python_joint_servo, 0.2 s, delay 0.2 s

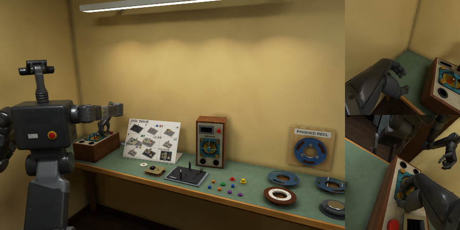R joints 80 27 -88 45 117 -100 -120, 513 -221 155, 1 1 -100, -74 67 0, 19, tips 15 29 124, 24 62 125, 6 64 125, -10 40 66, -22 39 59. L joints 5 23 -9 138 25 -79 67, 404 131 221, 25 -66 -71, -94 -35 0, 29, tips 15 -25 124, 24 -68 125, 6 -69 126, -10 -40 66, -21 -39 60. Torso joints 369. Base. Camera -1505 -611 836, 96 -7 -26, -8 -100 -2
right.servo_j([1.391, 0.471, -1.529, 0.779, 2.045, -1.749, -2.092])
right.gripper.move(0.019)
right.move_thumb(0.015, 0.029, 0.124)
right.move_index(0.024, 0.062, 0.125)
right.move_middle(0.006, 0.064, 0.125)
right.move_ring(-0.010, 0.040, 0.066)
right.move_little(-0.022, 0.039, 0.059)
left.servo_j([0.085, 0.409, -0.164, 2.415, 0.441, -1.377, 1.165])
left.gripper.move(0.029)
left.move_thumb(0.015, -0.025, 0.124)
left.move_index(0.024, -0.068, 0.125)
left.move_middle(0.006, -0.069, 0.126)
left.move_ring(-0.010, -0.040, 0.066)
left.move_little(-0.021, -0.039, 0.060)
torso.move(0.369)
base.move(0.000, 0.000, 0.000)

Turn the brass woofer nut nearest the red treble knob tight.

right.servo_j([1.371, 0.558, -1.504, 0.893, 2.078, -1.616, -1.881])
right.gripper.move(0.017)
right.move_thumb(0.015, 0.032, 0.124)
right.move_index(0.023, 0.060, 0.125)
right.move_middle(0.006, 0.061, 0.125)
right.move_little(-0.021, 0.039, 0.059)
left.servo_j([0.087, 0.408, -0.166, 2.415, 0.440, -1.379, 1.165])
left.move_thumb(0.015, -0.024, 0.124)
